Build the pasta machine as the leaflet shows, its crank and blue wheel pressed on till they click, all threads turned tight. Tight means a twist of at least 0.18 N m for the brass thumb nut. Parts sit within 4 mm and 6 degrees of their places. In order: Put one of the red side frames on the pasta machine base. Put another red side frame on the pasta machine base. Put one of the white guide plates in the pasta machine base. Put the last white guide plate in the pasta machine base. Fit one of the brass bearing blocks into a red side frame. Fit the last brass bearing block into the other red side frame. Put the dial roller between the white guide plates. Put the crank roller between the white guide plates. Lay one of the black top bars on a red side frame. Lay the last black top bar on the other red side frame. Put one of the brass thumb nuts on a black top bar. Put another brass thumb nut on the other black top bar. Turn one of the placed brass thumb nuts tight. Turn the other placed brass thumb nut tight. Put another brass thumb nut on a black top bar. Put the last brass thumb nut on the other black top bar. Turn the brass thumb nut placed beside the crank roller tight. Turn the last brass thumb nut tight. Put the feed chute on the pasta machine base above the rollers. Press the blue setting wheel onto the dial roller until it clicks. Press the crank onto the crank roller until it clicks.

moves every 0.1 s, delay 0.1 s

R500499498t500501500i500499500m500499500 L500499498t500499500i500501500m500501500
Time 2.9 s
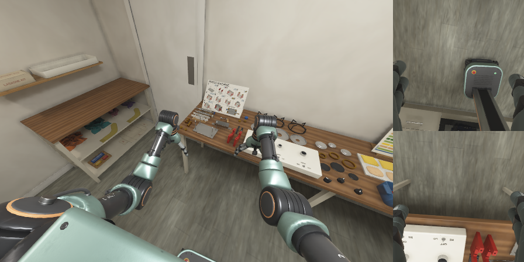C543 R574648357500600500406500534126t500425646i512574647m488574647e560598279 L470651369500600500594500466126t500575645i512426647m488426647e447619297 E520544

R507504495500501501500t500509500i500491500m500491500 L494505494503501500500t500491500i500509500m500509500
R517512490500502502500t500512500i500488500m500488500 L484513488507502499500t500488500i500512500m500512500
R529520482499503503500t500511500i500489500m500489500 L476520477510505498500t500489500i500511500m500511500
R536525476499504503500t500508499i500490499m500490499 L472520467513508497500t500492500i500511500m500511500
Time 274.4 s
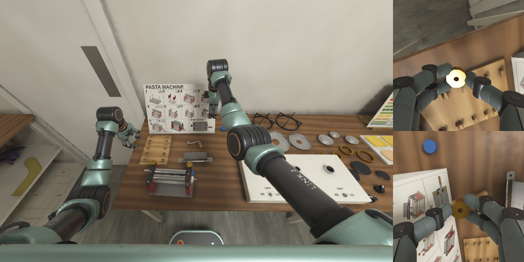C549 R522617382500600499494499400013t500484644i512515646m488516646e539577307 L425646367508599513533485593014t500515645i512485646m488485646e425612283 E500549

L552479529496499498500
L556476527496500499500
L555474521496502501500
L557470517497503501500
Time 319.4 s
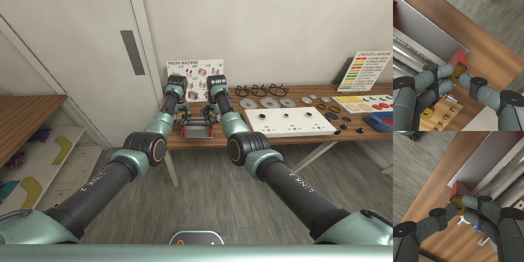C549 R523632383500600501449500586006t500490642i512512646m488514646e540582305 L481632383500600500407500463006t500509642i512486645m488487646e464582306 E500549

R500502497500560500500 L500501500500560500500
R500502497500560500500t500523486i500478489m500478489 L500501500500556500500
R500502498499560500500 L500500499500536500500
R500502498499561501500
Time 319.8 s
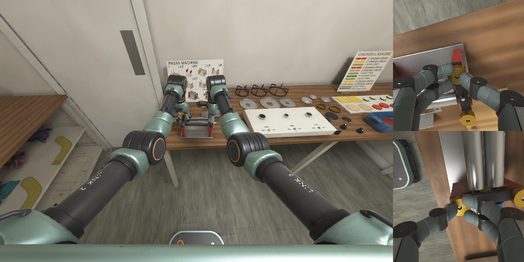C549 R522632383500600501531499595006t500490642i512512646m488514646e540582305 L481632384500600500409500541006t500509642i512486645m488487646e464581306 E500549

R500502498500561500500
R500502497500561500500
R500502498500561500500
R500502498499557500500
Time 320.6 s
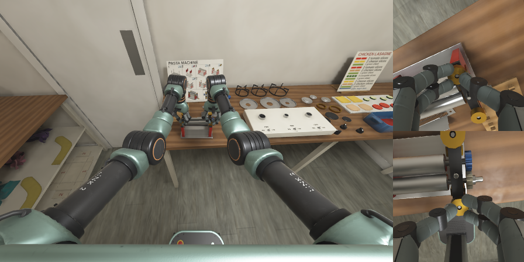C549 R522632384500600500600500497006t500490642i512512646m488514646e540581306 L481632384500600500411500546006t500509642i512486645m488487646e464581306 E500549

R500501497500522500500 L500500499500520500500
R500501498500544500500 L500500499500540500500
R500501498500555500500 L500500499500549500500
R500501498499553500500 L500500499500548500500
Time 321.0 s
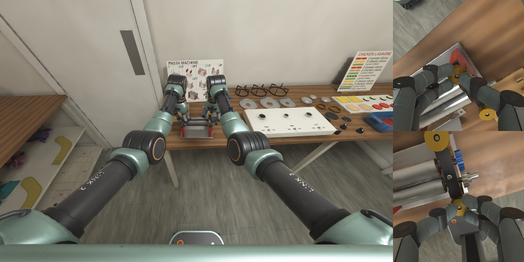C549 R522632384500600501591500459006t500490642i512512646m488514646e540581306 L481632384500600500433500574006t500509642i512486645m488487646e464581306 E500549

R500501498499534500500 L500500499500531500500
hold
hold
hold
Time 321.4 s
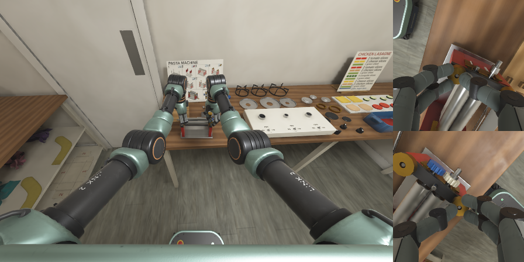C549 R522632384500600500569500427006t500490642i512512646m488514646e540581306 L481632384500600500462500593006t500509642i512486645m488487646e464581306 E500549

R499501497500502500500t500520488i500481490m500480490 Lt500479488i500519491m500520490
Rt500508496i500493496m500491496 Lt500493496i500508496m500509496
Rt500492502i500506500m500504500 Lt500509502i500496500m500495500
Rt500486503i500511501m500509501 Lt500515503i500491501m500491501
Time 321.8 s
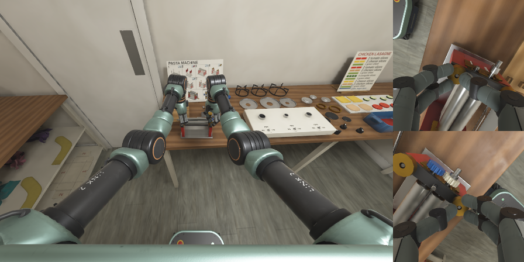C549 R522632384500600500568500427006t500489642i512512645m488514645e540581306 L481632384500600500462500593007t500510642i512486645m488486645e464581306 E500549

Rt500484504i500513502m500511502 Lt500517504i500490502m500489501
R499502499t500483504i500509501m500508501 Lt500516504
Ri500503500m500503500 Lt500505502i500497501m500497501
Rt500499500 Lt500499500
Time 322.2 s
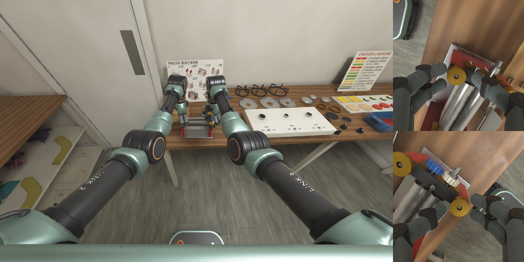C549 R522633383500600500567500426034t500472646i512524646m488523647e540581305 L481633384500600500463500593034t500527646i512477647m488476646e464580306 E500549

Rt500503499 Lm500501500
Li500501500
hold
hold
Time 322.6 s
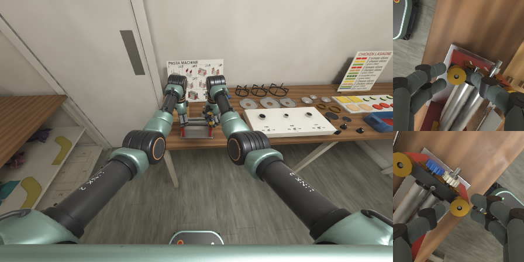C549 R522633383500600500567500426031t500475645i512523646m488523646e540581306 L481633384500600500463500593030t500525646i512477647m488477647e464581306 E500549

hold
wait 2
L500499497
hold
hold
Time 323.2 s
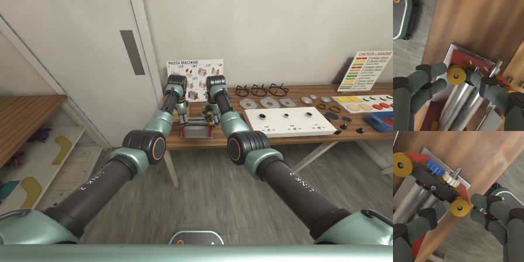C549 R522633383500600500567500426031t500475645i512523646m488523646e540581305 L481633384500600500463500593030t500524646i512477647m488477647e464581306 E500549

hold
R501488498 L500487498
R504479498 L499477499501498500500
R521482501503500504500 L496478501503488500500
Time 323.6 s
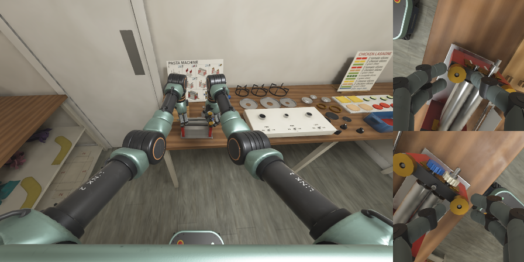C549 R523629383500600500568500426031t500475645i512523646m488523646e540581305 L481628384500600501462499592030t500524646i512477647m488477647e464580306 E500549

R542495504505499507500 L493488503505477500500
R557504503507498508500 L491495506506471500500
R562505501509497507500 L490497508507469499500
R561504495510496505500 L489498507507468498500
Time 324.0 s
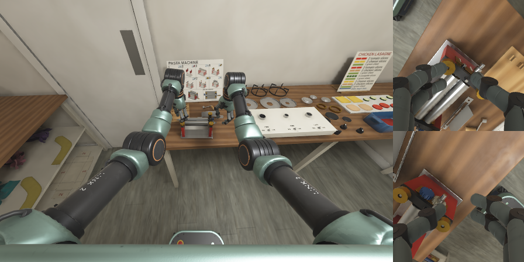C549 R543629385490599510569514429031t500475645i512523646m488523646e553592302 L478625387499600508431493572030t500524646i512477647m488477647e463583305 E500549

R561501489511495503500 L487498506507468498500
R560498482512492501500 L487497505507468497500
R557494477512489498500 L488497504508468496500
R553490470513486495500 L487497505508468496500
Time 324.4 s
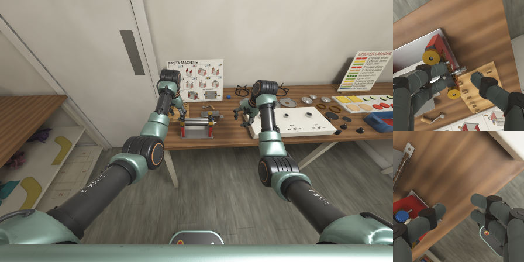C549 R571628378486595527578527443031t500475645i512523646m488523646e572605292 L472624391497598519404492526030t500524646i512477647m488477647e462587303 E500549

R547486464513482492500 L487498505508468495500
R535483458512478490500 L487498504508469494500
R524481454510476489500 L486498504508469494500
R512483455508476489500 L485497503508469494500
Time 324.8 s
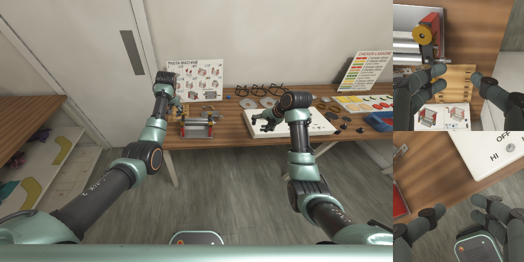C549 R584622364489592538593523470031t500475645i512523646m488523646e594611275 L467624393494596527401498487030t500524646i512477647m488477647e460591302 E500549

R504486459506477489500 L485496503509469493500
R498490467503482491500 L486497503509469492500
R495493476501487494500 L485496503509470492500
R496497488500493497500 L485497502509470491500
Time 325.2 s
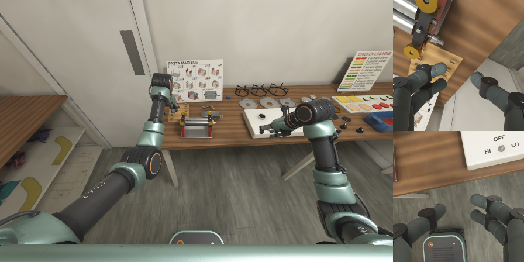C549 R584618349491591541599511499031t500475645i512523646m488523646e606610263 L460622395490593536420514441030t500524646i512477647m488477647e458595300 E500549

R498498496 L485496502510470490500
R499499499 L485496501510471490500
L484495500511470490500
L485495499511470489500
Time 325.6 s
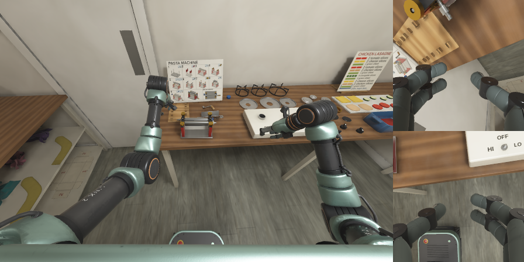C549 R584618349490591541599511500031t500475645i512523646m488523646e607610262 L454621396486588545455534418030t500524646i512477647m488477647e457599297 E500549

L486494499511472489500
L486494499510473489500
L487495499510476489500
L489496499508481491500
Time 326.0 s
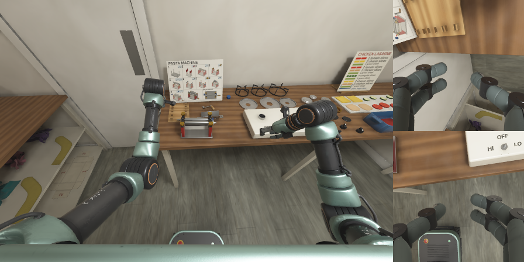C549 R584618349490591540599511500031t500475645i512523646m488523646e607610262 L450619397482584551490550414030t500524646i512477647m488477647e456602294 E500549

L492497498506487494500
L495497498503493497500
L498498498501497499500
hold
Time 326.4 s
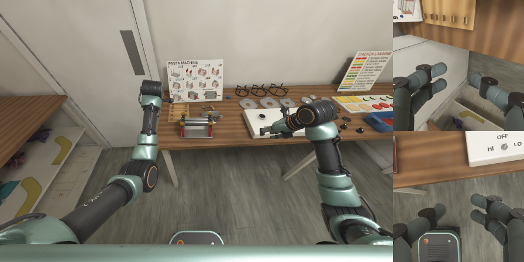C549 R584618349490591540599511500031t500475645i512523646m488523646e607610262 L448618396480583553504554416030t500524646i512477647m488477647e455604293 E500549

hold
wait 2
L499500499
R499499500 L499500500
hold
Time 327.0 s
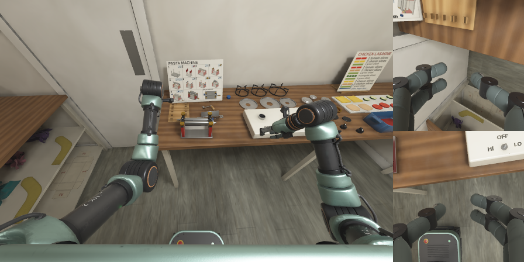C549 R584618349490591541599511500031t500475645i512523646m488523646e606610263 L448618397480583553504554416030t500524646i512477647m488477647e455604293 E500549

hold
hold
hold
B501495500
B504486501
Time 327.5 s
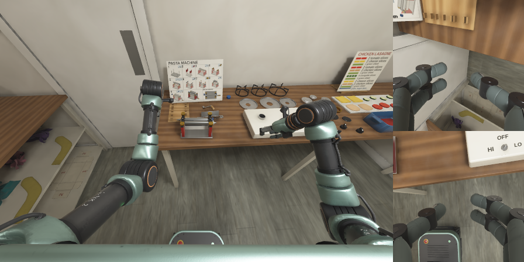C549 R584618349490591540599511500031t500475645i512523646m488523646e607610263 L448618397480583553504554416030t500524646i512477647m488477647e456603294 E500549

B507475503
B510465504
B513455504
B515448504
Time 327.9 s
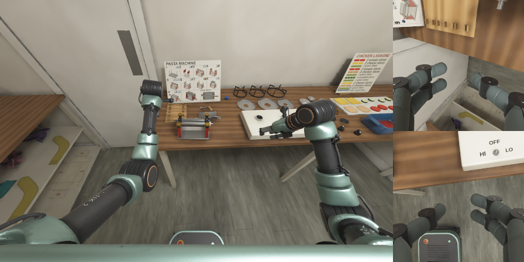C549 R585617350491591541599510500031t500475645i512523646m488523646e610610264 L448619397480583553504554416030t500524646i512477647m488477647e459603295 E500549

B517442505
B518437505
B519435506
B519433506
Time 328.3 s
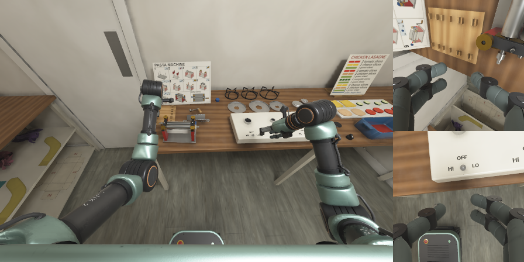C549 R584618349490591540599511500031t500475645i512523646m488523646e610610264 L448618397480583553504554416030t500524646i512477647m488477647e459603295 E500549

B520434506
B519434506
B518438505
B516443505
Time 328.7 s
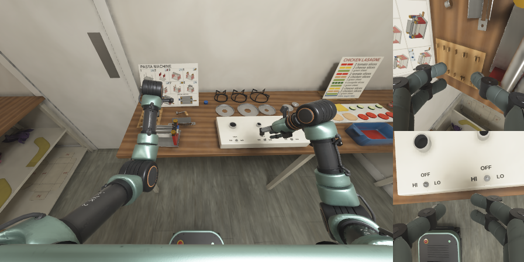C549 R584618349490591540599511500031t500475645i512523646m488523646e609610264 L447618397480583553503554416030t500524646i512477647m488477647e458603294 E500549

B515450504
B513457504
B510466503
B507475503
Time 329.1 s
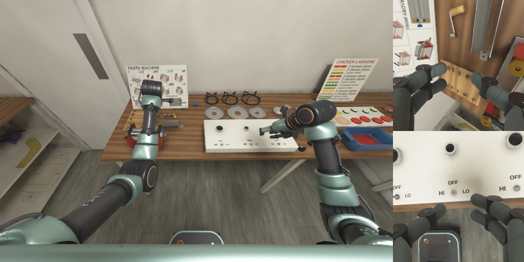C549 R583618349490591540599511500031t500475645i512523646m488523646e606610263 L447618397480583553503554416030t500524646i512477647m488477647e455604294 E500549

B503486501
hold
hold
hold
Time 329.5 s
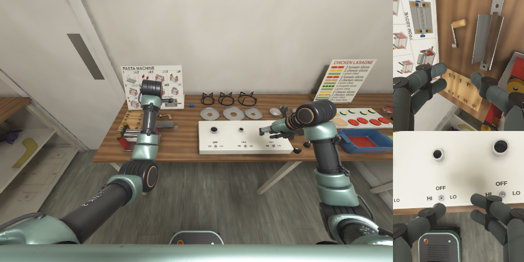C549 R583618349490591540599511500031t500475645i512523646m488523646e605611263 L447618396480583553503554416030t500524646i512477647m488477647e454604293 E500549

hold
hold
hold
hold
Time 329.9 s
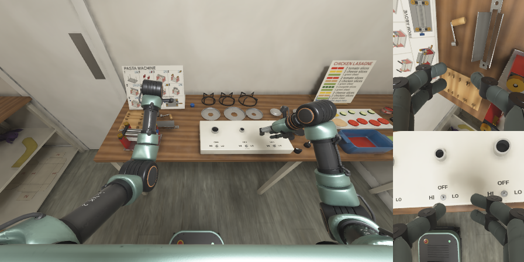C549 R584618349490591540599511500031t500475645i512523646m488523646e606610263 L448618397480583553504554416030t500524646i512477647m488477647e455603293 E500549

hold
hold
hold
L500485500t500497500i500503500m500502500
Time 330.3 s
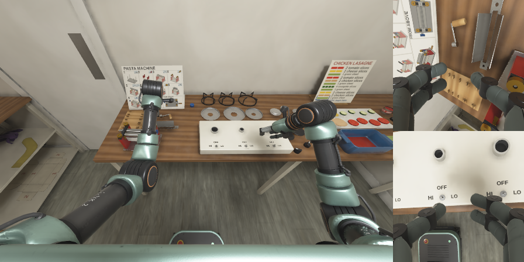C549 R584618349490591541599511500031t500475645i512523646m488523646e606610263 L448618397480583553504554416030t500524646i512477647m488477647e455603294 E500549

L501476500t500495500i500505500m500505500
L501495500500499500500t500495500i500505500
L501527499t500495500i500505500m500505500
L501546498500499500500t500499500i500501500m500501500
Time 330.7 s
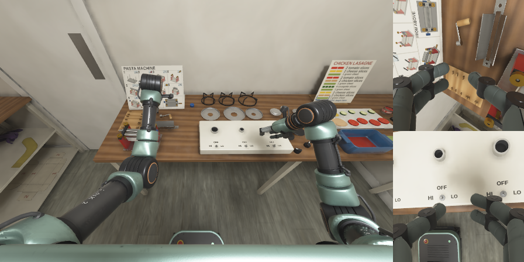C549 R584618349490591540599511500031t500475645i512523646m488523646e606610263 L448616397479583552504554416021t500520646i512482647m488481647e456603294 E500549

L500548496t500491497i500507498m500507498
L500543494t500498500i500502500m500502500
L500531494t500490496i500508497m500508497
L500522495t500502501i500499501m500499501
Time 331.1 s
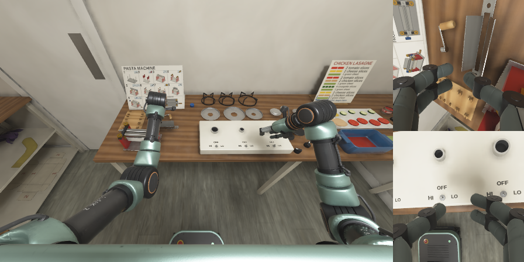C549 R584618349490591540599511500031t500475645i512523646m488523646e606610263 L449634396479583552505554416012t500514644i512486646m488486646e456609288 E500549

L500515496m500499501
L499508497
hold
hold
